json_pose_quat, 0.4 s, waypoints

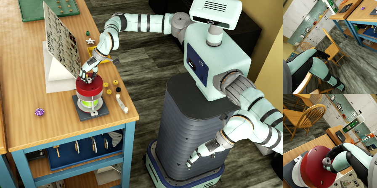R 584 -120 185, 2 -2 -100, 100 9 1, 15, tips 11 26 104, 20 54 105, 5 54 106. L 356 448 248, 0 0 -100, -100 0 0, 81, tips 13 10 103, 18 -89 104, 3 -90 105. Base. Camera 841 877 1188, -32 -61 -73, -92 39 8
{"right": {"position": [0.584, -0.120, 0.185], "rotation": [0.011, 0.675, 0.738, 0.000], "gripper": 0.015, "thumb": [0.011, 0.026, 0.104], "index": [0.020, 0.054, 0.105], "middle": [0.005, 0.054, 0.106]}, "left": {"position": [0.356, 0.448, 0.248], "rotation": [0.001, 0.707, -0.707, 0.000], "gripper": 0.081, "thumb": [0.013, 0.010, 0.103], "index": [0.018, -0.089, 0.104], "middle": [0.003, -0.090, 0.105]}, "base": [0.000, 0.000, 0.000]}

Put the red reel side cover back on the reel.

{"right": {"position": [0.583, -0.120, 0.180], "gripper": 0.000, "thumb": [0.013, 0.045, 0.097], "index": [0.018, 0.043, 0.102], "middle": [0.004, 0.043, 0.101]}}
